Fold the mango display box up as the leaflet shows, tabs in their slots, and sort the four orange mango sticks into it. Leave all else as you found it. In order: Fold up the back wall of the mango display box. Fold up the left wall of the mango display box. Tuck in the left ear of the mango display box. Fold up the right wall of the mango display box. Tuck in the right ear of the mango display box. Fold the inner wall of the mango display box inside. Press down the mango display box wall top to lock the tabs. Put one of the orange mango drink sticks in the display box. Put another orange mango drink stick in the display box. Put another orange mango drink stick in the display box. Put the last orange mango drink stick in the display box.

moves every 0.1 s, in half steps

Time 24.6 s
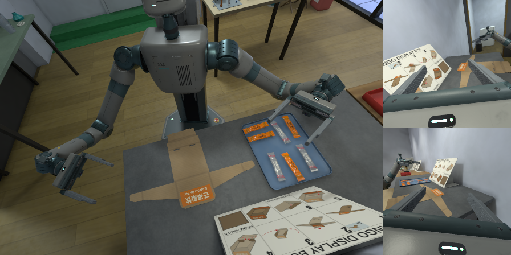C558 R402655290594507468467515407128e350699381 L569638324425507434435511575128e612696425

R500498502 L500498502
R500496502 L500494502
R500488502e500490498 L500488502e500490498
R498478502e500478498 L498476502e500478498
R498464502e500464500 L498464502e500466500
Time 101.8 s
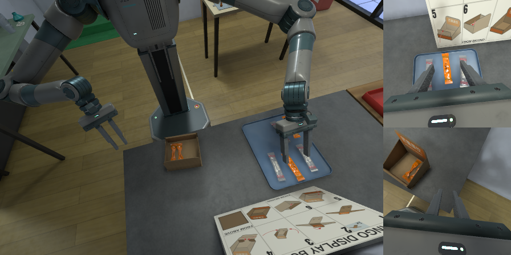C558 R410657329528587458417500444030e309611375 L588673312516581444404500472080e594598431

hold
hold
hold
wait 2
L496498500
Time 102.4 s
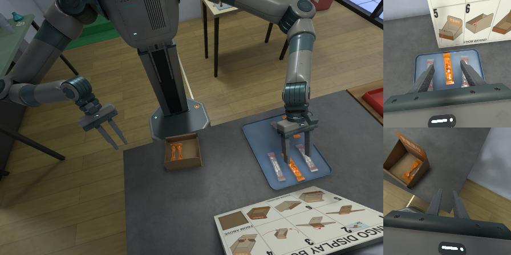C558 R410657329528587458417500444030e310611375 L589674312517581444404500472080e594598431

hold
hold
hold
hold
L501520498500500500472e494502486
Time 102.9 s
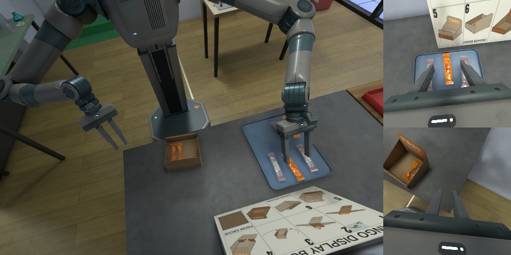C558 R410657329528587458417500444030e310611375 L588674312517581444404500472080e594598431

L504544496500500500460e488516483
L505564494500500500461e482526478
L505570494
L504564497
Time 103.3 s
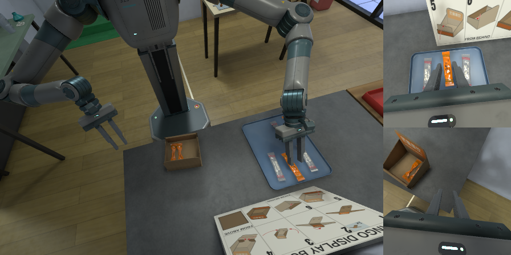C558 R410657329528587458417500444030e310611375 L589680311517581444404500472033e592601428

L500554500
L499534502500500500500
hold
hold
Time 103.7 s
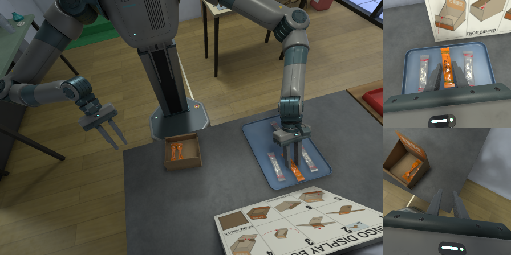C558 R410657329528587458417500444030e310611375 L589689310517581444404500472033e590604427

L499500502
hold
L499498502500500500467
hold
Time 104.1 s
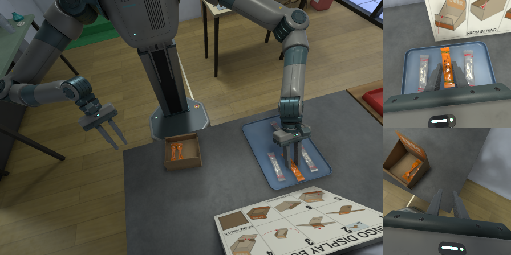C558 R410657329528587458417500444030e309611375 L589689310517582445404500472019e590605427

hold
hold
hold
hold
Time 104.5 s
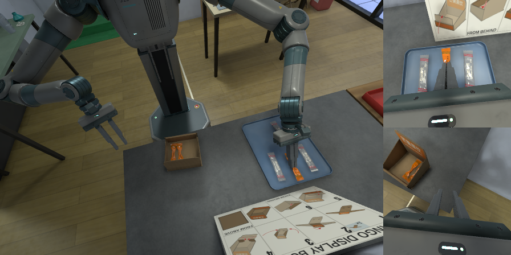C558 R410657329528587458417500444030e309611375 L590689310517582445404500472002e590605427

hold
L499490502
L498448504
L494400508
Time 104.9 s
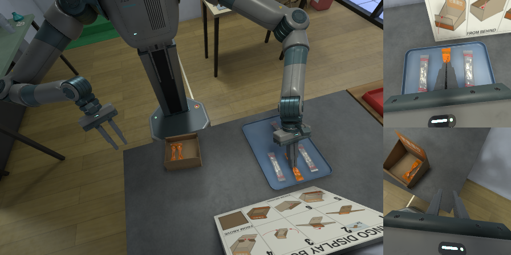C558 R410657329528587458417500444030e310611375 L589688311517582445404500472002e591604428

L475366528500502500500
L453364555e539440548
L422396589500506500500e539450562
L401432614500506500500e534468571
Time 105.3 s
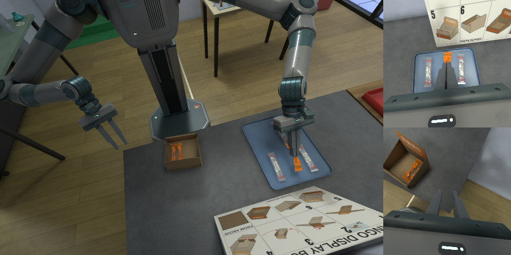C558 R410657329528587458417500444030e309611375 L584668317517581444404501472002e596595435

L379468627502508501500e527484567
L362486625502508501500e516498548
L344496608502508501500
L329500587502508501500
